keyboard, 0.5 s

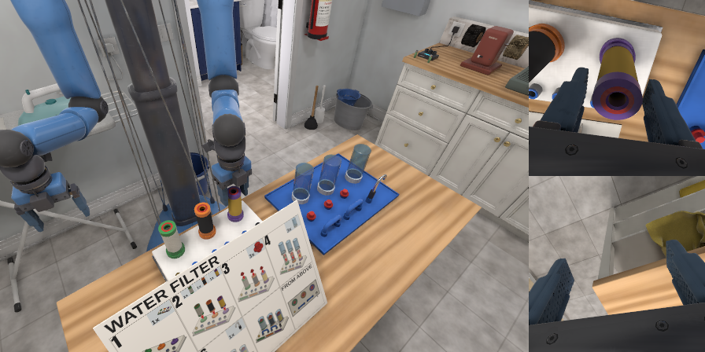R -504 579 435, 0 100 0, 88 0 47, 94. L -77 598 534, 0 100 -1, 79 1 62, 56. Base. Camera 727, 1 70 72, 100 -2 0

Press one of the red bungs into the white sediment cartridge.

L> d10 r35 s4 q5
